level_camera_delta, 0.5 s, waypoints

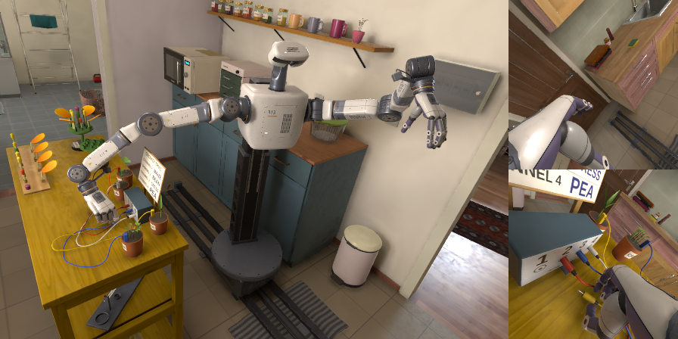R -488 853 947, 1 100 3, 86 0 -50, 11, tips 18 29 106, 17 67 107, 6 44 74, -10 40 66, -22 39 59. L 575 323 897, 0 100 0, -33 0 95, 96, tips 15 12 123, 21 -106 124, 4 -106 125, -13 -107 122, -28 -104 102. Base. Camera 857, 6 49 87, 99 -12 0

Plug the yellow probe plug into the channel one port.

R500508500500499500501t500500500i500501500m500499499r500500500l501500499 L500500499 B500500500
